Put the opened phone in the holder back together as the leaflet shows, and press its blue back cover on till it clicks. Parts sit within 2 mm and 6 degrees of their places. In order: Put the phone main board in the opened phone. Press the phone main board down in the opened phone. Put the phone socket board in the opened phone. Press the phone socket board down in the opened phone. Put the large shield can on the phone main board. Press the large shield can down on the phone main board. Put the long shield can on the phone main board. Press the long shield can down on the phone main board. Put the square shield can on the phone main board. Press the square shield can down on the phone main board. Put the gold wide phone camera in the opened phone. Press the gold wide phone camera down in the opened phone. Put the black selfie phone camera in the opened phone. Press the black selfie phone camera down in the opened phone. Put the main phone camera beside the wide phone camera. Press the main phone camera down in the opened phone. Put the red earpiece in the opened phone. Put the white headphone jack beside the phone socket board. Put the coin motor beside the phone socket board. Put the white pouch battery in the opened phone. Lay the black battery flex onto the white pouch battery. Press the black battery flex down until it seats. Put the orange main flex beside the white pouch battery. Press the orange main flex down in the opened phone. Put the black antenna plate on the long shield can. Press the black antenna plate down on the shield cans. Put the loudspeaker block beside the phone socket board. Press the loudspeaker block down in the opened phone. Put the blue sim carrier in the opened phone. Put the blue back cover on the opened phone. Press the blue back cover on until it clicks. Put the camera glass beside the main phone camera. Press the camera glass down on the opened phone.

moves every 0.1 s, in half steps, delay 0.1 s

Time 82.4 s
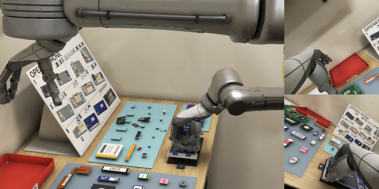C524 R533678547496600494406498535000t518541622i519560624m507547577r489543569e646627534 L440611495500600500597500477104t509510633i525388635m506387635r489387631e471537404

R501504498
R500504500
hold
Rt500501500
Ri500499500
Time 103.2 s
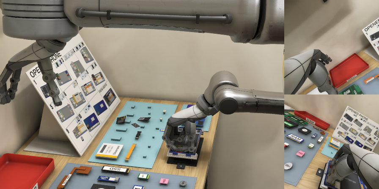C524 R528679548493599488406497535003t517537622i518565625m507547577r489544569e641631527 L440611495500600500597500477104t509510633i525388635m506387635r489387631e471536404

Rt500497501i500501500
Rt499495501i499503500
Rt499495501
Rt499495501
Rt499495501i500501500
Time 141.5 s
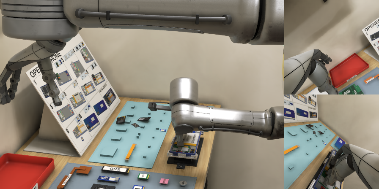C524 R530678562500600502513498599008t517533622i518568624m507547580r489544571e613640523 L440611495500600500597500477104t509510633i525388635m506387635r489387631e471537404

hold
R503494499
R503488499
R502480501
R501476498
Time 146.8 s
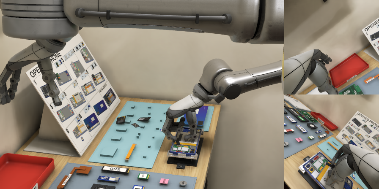C524 R530678563498600493400499506010t517532622i518569624m507547580r489544571e642612566 L440611495500600500597500477104t509510633i525388635m506387635r489387631e471536404

R507498495502518501500
R506498496502520501500
R505498496500520500500
R505500496500518500500
R505500496500514500500
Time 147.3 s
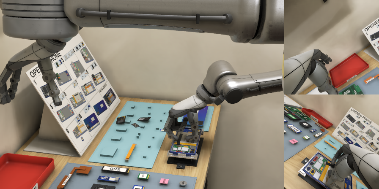C524 R531678562497600493402499521010t517532622i518569624m507547580r489544571e645618555 L440611495500600500597500477104t509510633i525388635m506387635r489387631e471536404

R504498497500512500500
R504498497502510501500
R502498496502506501500
hold
hold
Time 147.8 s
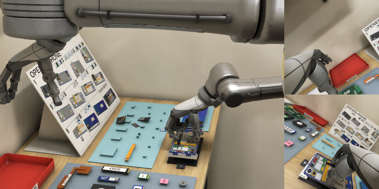C524 R532678562496600494404498530010t517532622i518569624m507547580r489544571e645621550 L440611495500600500597500477104t509510633i525388635m506387635r489387631e471536404

hold
hold
R504498497
hold
R504498497
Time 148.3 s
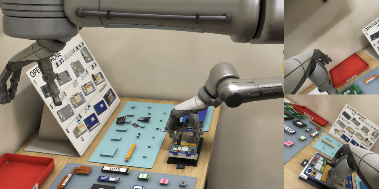C524 R532678562496600494404498529010t517532622i518569624m507547580r489544571e645621550 L440611495500600500597500477104t509510633i525388635m506387635r489387631e471536404

R504498497
R504498497
R504498497
hold
hold
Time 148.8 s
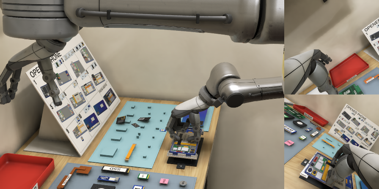C524 R532678562496600494404498529010t517532622i518569624m507547580r489544571e646621550 L440611495500600500597500477104t509510633i525388635m506387635r489387631e471536404

hold
R501498498
R498498499
R496498500
R494496499
R496492500
R495488497
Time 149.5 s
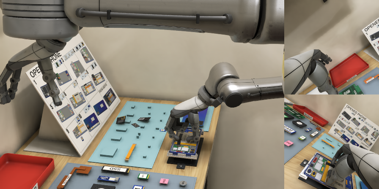C524 R531678562496600494404498529010t517532622i518569624m507547580r489544571e645621551 L440611495500600500597500477104t509510633i525388635m506387635r489387631e471536404

R486486488507502508500
R472486479512502515500
R471488474515502519500
R473490477516500517500
R487496486511500510500
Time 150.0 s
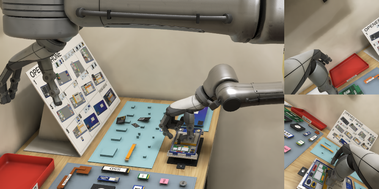C524 R525675559486599502406486530010t517532622i518569624m507547580r489544571e643627540 L440611495500600500597500477104t509510633i525388635m506387635r489387631e471536404

R496498494504500505500
hold
hold
hold
hold
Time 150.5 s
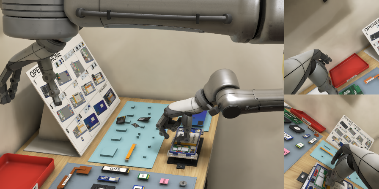C524 R524675558483598505406482529010t517532622i518569624m507547580r489544571e643627538 L440611495500600500597500477104t509510633i525388635m506387635r489387631e471536404

R502500501499514502500
R505500503499532502500
R509502500497550501500e468540383
R510502498497564501500e458534384
R509502500497572501500e453526411
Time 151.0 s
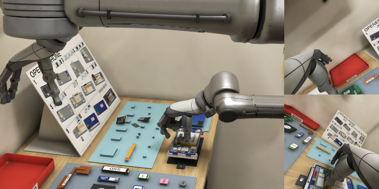C524 R525675559484598509421482559010t517532622i518569624m507547580r489544571e638634518 L440611495500600500597500477104t509510633i525388635m506387635r489387631e471537404

R508502502499572502500e450520443
R508504502499572502500e448520466
R507502504501572503500e445518485
R505500503501558503500e450514497
R504500500501542503500e459512506
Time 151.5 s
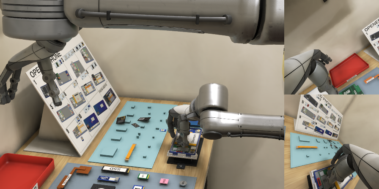C524 R527676560489598515466482592010t517532622i518569624m507547580r489544571e626638510 L440611495500600500597500477104t509510633i525388635m506387635r489387631e471536404

R504504500500524500500e477508515
R503506499e491502522
R502504501e498500526
R502504501e498500526
R501502498500502500500e497500523
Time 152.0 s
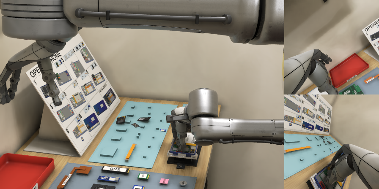C524 R528678561491598517480482596010t517532622i518569624m507547580r489544571e624639515 L440611495500600500597500477104t509510633i525388635m506387635r489387631e471537404

R501500498500504500500e493500519
R503500499500510500500t500500501e488502514
R504498497500514500500e484504510
R504498497500512500500e482504509
R503498499500510500500e486502511
